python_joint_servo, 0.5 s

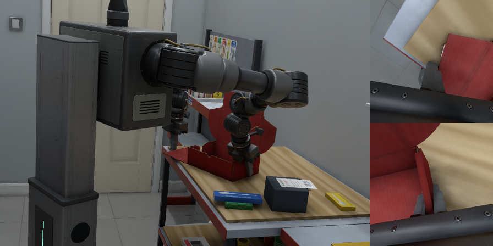R joints 83 22 -111 103 -62 -38 -14, 557 -151 36, 45 1 -89, 2 -100 0, 9. L joints 93 25 -126 91 -55 2 -24, 535 238 24, 0 0 -100, 1 -100 0, 0. Torso joints 799. Base. Camera -795 -1184 599, 68 70 -23, 73 -68 8
right.servo_j([1.440, 0.384, -1.931, 1.797, -1.083, -0.665, -0.243])
right.gripper.move(0.009)
left.servo_j([1.616, 0.432, -2.205, 1.588, -0.955, 0.032, -0.412])
left.gripper.move(0.000)
torso.move(0.799)
base.move(0.000, 0.000, 0.000)

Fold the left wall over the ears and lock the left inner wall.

right.servo_j([1.424, 0.385, -1.944, 1.803, -1.060, -0.719, -0.245])
right.gripper.move(0.006)
left.servo_j([1.621, 0.419, -2.194, 1.589, -0.967, 0.038, -0.394])
